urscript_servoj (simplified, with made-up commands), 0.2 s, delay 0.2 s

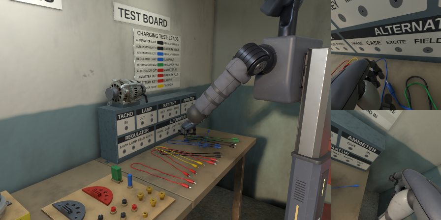R joints 86 56 -77 131 59 -88 73, 475 -183 355, 0 0 -100, 100 0 0, 72, tips 15 -12 123, 15 106 124, 6 44 75, -10 40 66, -21 39 60. L joints 37 21 -69 87 3 -90 121, 549 128 37, 20 -13 -97, -55 -84 0, 22, tips 17 -21 106, 17 -72 108, 7 -44 75, -10 -40 66, -21 -39 60. Torso joints 811. Base. Camera -446 1030 496, 79 -58 -21, -59 -81 0
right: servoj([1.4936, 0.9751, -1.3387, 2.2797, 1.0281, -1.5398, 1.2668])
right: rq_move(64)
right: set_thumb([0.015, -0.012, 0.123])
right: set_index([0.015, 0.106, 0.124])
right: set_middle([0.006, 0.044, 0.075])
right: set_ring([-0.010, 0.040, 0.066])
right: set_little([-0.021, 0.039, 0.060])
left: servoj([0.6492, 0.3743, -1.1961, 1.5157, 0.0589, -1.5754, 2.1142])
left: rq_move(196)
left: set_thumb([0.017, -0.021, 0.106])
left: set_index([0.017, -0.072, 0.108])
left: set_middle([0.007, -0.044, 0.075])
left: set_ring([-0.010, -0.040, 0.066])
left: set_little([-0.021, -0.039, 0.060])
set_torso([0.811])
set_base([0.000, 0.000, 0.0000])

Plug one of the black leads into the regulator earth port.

right: servoj([1.4924, 0.9746, -1.3397, 2.2806, 1.0259, -1.5396, 1.2682])
left: servoj([0.6672, 0.5689, -1.1981, 1.7782, 0.1345, -1.5423, 1.9728])
left: rq_move(220)
left: set_thumb([0.017, -0.026, 0.106])
left: set_index([0.017, -0.065, 0.107])
left: set_middle([0.007, -0.043, 0.075])
left: set_ring([-0.010, -0.040, 0.067])
